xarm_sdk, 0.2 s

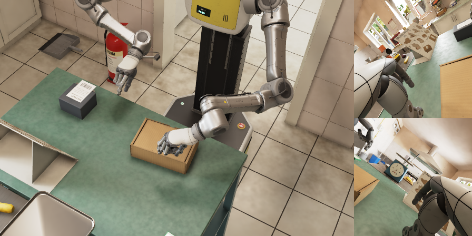R 572 -207 955, 52 -1 -85, 85 0 52, 34, tips 13 16 134, 16 85 135, 7 47 80, -11 43 71. L 781 109 971, 14 -22 -97, -52 81 -26, 30, tips 13 -19 134, 16 -83 135, 7 -47 81, -11 -43 71. Base. Camera 1736 526 2362, -61 -25 -75, -43 90 5
right.set_servo_cartesian([571.6, -206.7, 955.0, 148.8, 0.8, 89.6])
right.set_gripper_position(278)
right.move_thumb(12.9, 15.8, 133.9)
right.move_index(16.0, 85.3, 134.9)
right.move_middle(7.0, 46.5, 80.2)
right.move_ring(-10.6, 43.2, 71.0)
left.set_servo_cartesian([781.3, 108.6, 970.5, -164.8, 0.1, -147.1])
left.set_gripper_position(246)
left.move_thumb(13.3, -18.7, 134.2)
left.move_index(16.1, -82.7, 135.1)
left.move_middle(7.1, -47.1, 80.6)
left.move_ring(-11.0, -43.3, 71.0)
base.move(0.0, 0.0, 0.0)

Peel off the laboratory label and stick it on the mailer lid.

right.set_servo_cartesian([561.3, -262.0, 954.2, 141.8, 1.0, 88.5])
right.set_gripper_position(277)
right.move_thumb(12.6, 16.0, 133.9)
right.move_index(16.0, 85.4, 134.9)
right.move_middle(7.0, 46.6, 80.3)
left.set_servo_cartesian([781.2, 108.5, 970.4, -164.8, 0.1, -147.1])
left.set_gripper_position(248)
left.move_thumb(13.2, -18.2, 133.7)
left.move_index(15.9, -82.1, 135.1)
left.move_middle(7.1, -47.1, 80.7)
left.move_ring(-11.0, -43.3, 71.1)
base.move(-0.1, 0.2, 0.0)
